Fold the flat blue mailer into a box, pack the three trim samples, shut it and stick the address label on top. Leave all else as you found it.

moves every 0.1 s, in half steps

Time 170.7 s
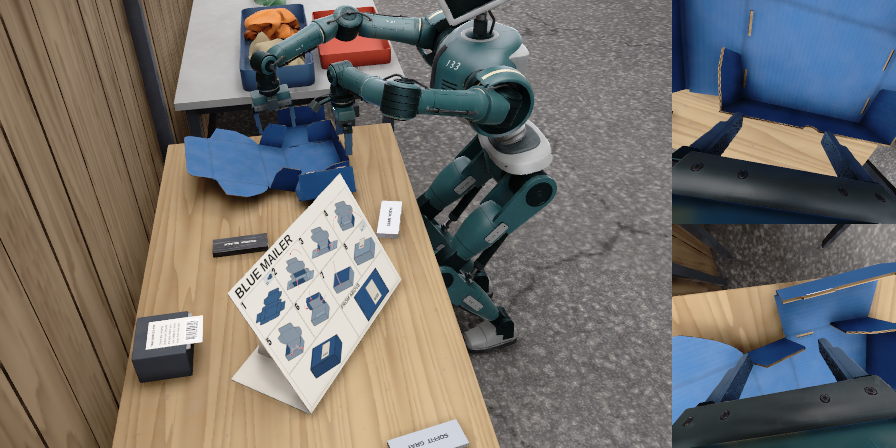C538 R444754695510600502597490522091e498690741 L494751666500600500478500598109e529682601

R553484512503498486500
R559498511500500498500
R563510511498500506500
R563524511499500512500
R559532511497500512500
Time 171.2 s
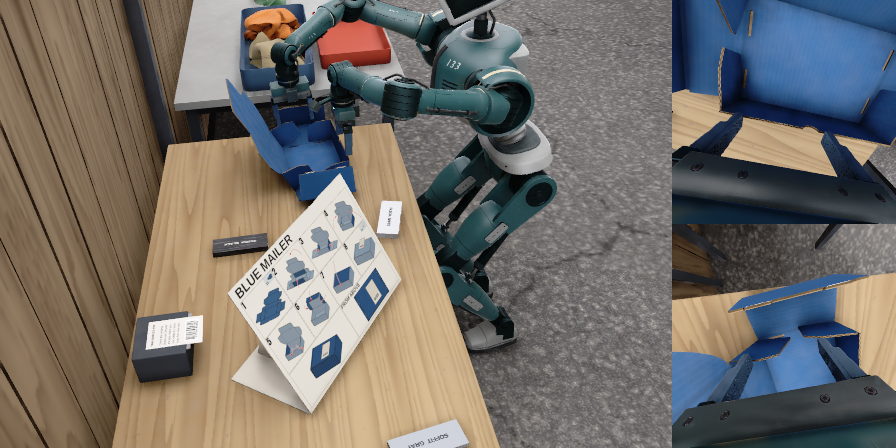C538 R457750697506600502597494522090e501680756 L494751666499600499478500598109e529683601

R543534510498500506500
R524530507500500500487
R510524504
R504524502502498494477
hold
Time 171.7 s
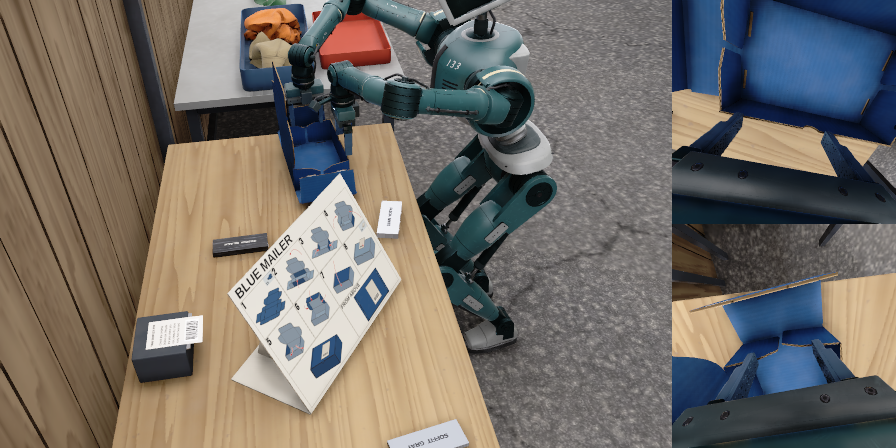C538 R466753699500600500597500522075e503679762 L494751666499600499478500598109e529683601

hold
hold
hold
hold
L498486498
L496446494498500496500
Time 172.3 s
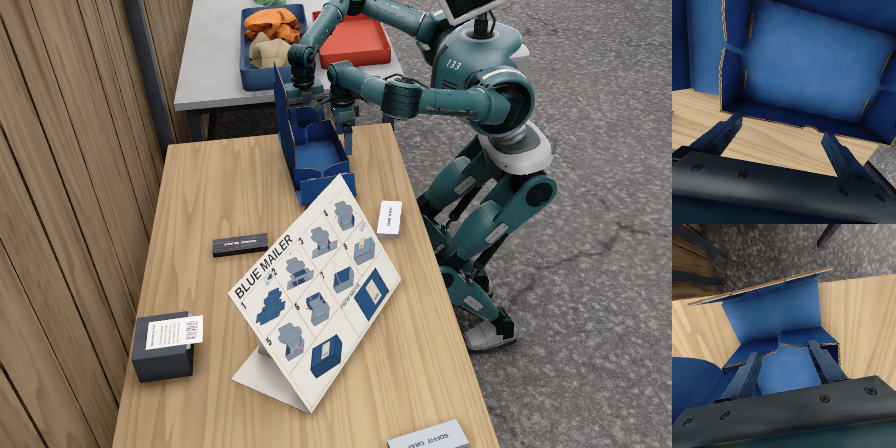C538 R465753699501600500597499523065e503679762 L494750665500600499478501598110e529682601

L489424473506500502500
L485436445514500507500
L478462423518500509500
L474478413521500511500
L474486407523500513500e562526417
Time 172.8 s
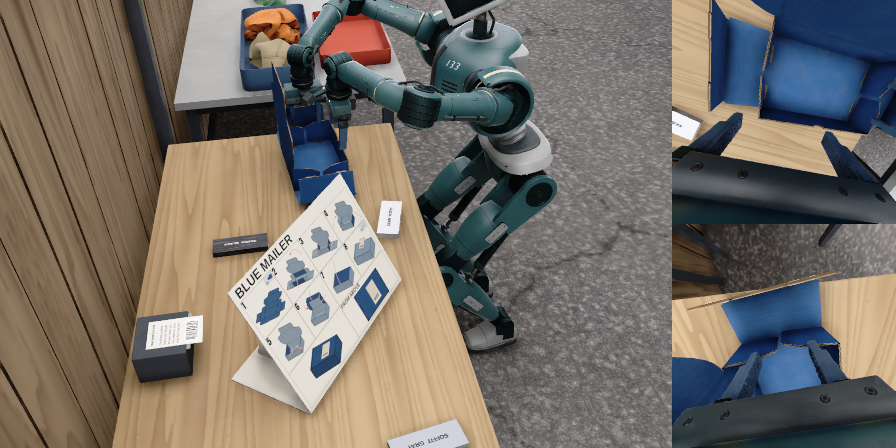C538 R465753699501600500597499523065e503679762 L490736653494599510479489597110e540681585

L474488407523500513500e564528425
L470498411525500513500e561536435
L468512417529502513500
L467536432537502510500
L466556450544504508500
